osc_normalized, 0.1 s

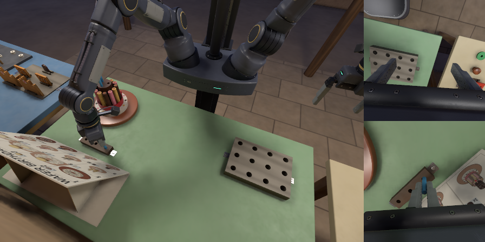R 584 -311 69, 0 0 -100, 73 69 0, 9. L 331 438 265, 0 0 -100, 0 100 0, 110. Base. Camera 851 68 659, -61 -16 -78, -28 96 3

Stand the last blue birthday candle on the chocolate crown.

[-0.015, -0.004, 0.111, 0.000, 0.000, 0.000, 0.84, 0.000, 0.000, 0.000, 0.000, 0.000, 0.000, -1.00, 0.000, 0.000, 0.000]
